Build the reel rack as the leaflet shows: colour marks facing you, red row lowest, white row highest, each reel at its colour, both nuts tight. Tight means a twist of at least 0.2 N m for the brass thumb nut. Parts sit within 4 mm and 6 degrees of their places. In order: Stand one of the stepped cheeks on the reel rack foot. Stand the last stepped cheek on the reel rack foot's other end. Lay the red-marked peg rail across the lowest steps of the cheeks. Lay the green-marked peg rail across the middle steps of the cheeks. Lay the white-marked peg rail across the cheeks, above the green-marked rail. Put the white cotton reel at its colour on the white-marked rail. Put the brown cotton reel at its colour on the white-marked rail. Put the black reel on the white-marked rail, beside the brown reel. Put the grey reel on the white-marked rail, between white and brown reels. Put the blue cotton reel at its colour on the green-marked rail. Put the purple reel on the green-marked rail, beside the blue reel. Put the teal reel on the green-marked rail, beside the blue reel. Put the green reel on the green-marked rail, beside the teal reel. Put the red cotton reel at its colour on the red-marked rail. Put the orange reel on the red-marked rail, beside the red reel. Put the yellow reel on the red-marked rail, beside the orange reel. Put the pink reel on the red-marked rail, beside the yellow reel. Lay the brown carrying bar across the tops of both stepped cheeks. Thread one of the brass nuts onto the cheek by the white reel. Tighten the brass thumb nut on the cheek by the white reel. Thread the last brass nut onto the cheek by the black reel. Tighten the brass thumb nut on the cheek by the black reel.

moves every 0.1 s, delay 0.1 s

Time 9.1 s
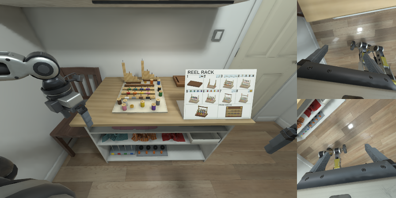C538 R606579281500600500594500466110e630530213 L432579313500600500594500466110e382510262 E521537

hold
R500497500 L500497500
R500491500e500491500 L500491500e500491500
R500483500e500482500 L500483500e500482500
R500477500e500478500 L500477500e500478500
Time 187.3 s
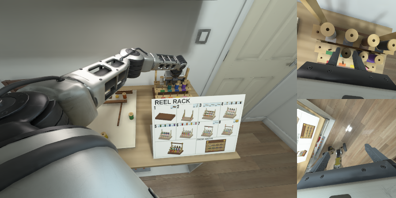C544 R618576246500600500578500437110e619528174 L538605400496591542600500509039e484540335 E540543

L484484488499500500500
L475490482498500500500
L466494475497500500506
L460495470496500500500e449489504
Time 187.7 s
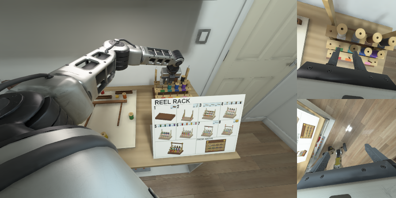C544 R618576246500600500578500437110e619528174 L530599394497591541600500509039e472534338 E540543

L458494468496499500500e449489500
L458494467496499500500e450491496
L457494467496500500500
L457494467496500500500
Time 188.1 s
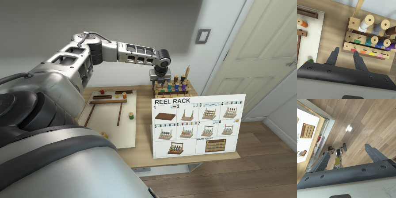C544 R618576246500600500578500437110e619528174 L512595379497593536600499510045e449529338 E540543

L457494467496500500500
L457494467496500500500
L457497467496500500500
L457502467496499501500
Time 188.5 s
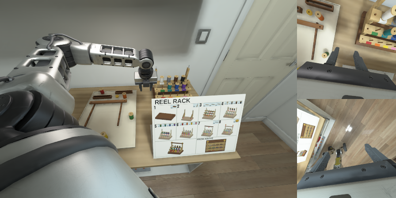C544 R618576246500600500578500437110e619528174 L491593363498595531600499509045e423530329 E540543

L459512469496499501500
L463523472497500500500
L470534477497500500500
L479542484
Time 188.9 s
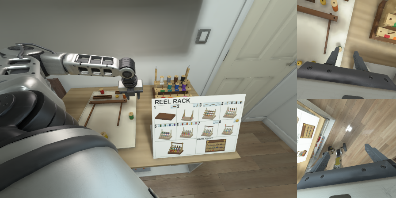C544 R618576246500600500578500437110e619528174 L477600351498596527600499510045e411533320 E540543

L487543490
L493537495
L498527498
L500517500
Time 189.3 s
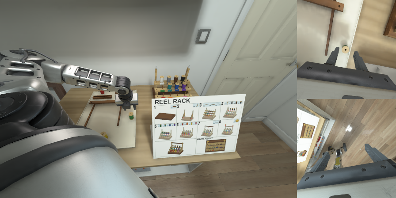C544 R618576246500600500578500437110e619528174 L472617347497597526599500510045e408536318 E540543

L500510500
hold
hold
hold
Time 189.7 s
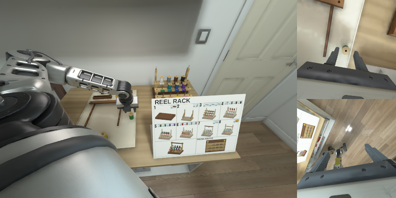C544 R618576246500600500578500437110e619528174 L472620347498597526599500510045e410536319 E540543

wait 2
L500509500
L500517500500501500500e508500508
L500520500
L500518501
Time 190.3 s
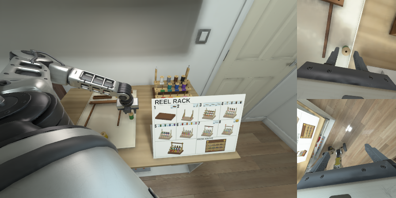C544 R618576246500600500578500437110e619528174 L472624347497597526600500510045e412537321 E540543

L499515499
L500508500
L500503500
L500501500
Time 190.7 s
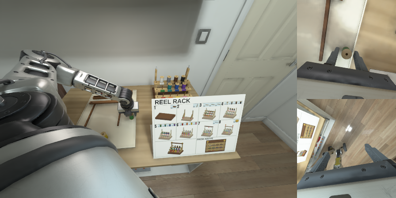C544 R618576246500600500578500437110e619528174 L472631347498597526600500509045e414537323 E540543

L500500500500500500460
L500500500500500500460
L500500500500500500460
L500500500500500500490
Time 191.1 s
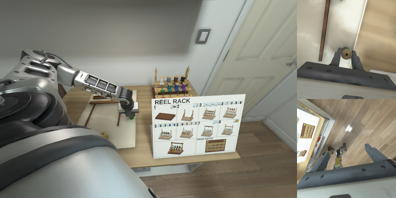C544 R618576246500600500578500437110e619528174 L472631347498597526600500509029e414538323 E540543

L500500500500500500490
L500500500500500500490
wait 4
L500487500
L502475501
L509471508
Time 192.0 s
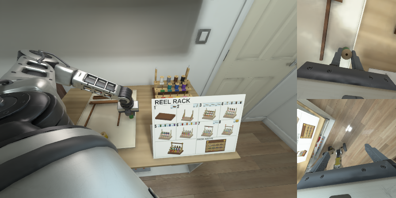C544 R618576246500600500578500437110e619528174 L472627347498597526600500509028e413537322 E540543

L517474517
L526478525
L531482529
L534483531e532493521
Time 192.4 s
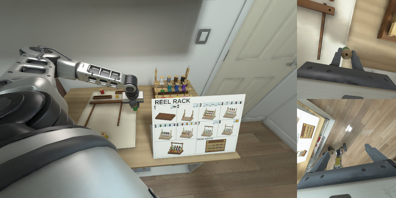C544 R618576246500600500578500437110e619528174 L483615357498597526600500509028e419535327 E540543

L535483533e535493520
L536483534e536493517
L535483533e537494515
L535482533e538495513
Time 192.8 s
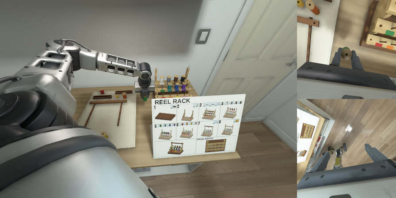C544 R618576246500600500578500437110e619528174 L496609370498597526600500509028e431533333 E540543

L535482533e540495511
L535483533
L535483533
L533484531
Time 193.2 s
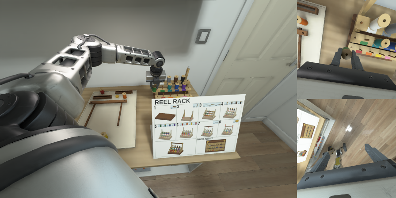C544 R618576246500600500578500437110e619528174 L511601385498597525600500509028e448531338 E540543

L531485529
L526491525
L519497519
L510503511
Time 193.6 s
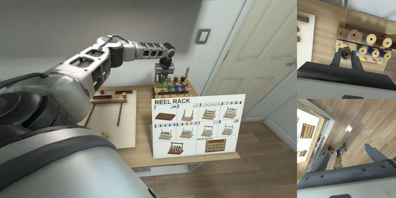C544 R618576246500600500578500437110e618528174 L523596397498597525600500509028e467531339 E540543

L502508503
L499506501
hold
L500500500
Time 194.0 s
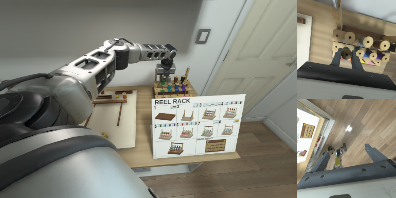C544 R618576246500600500578500437110e619528174 L525598399498597526600500509028e472533338 E540543

hold
hold
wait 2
L500505500
L499510500500499500500
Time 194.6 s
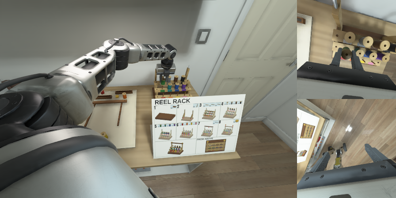C544 R618576246500600500578500437110e619528174 L525598399498597526600500509028e472533338 E540543

L500512500
L500511501
L500514500e505503500
L500518500
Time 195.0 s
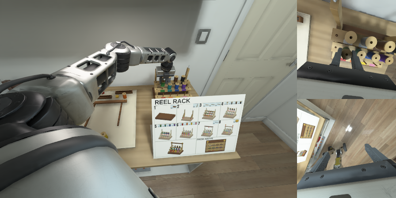C544 R618576246500600500578500437110e619528174 L525603399497597526599500510028e473536338 E540543

L500516500
L500512500
L500505500
L500502500
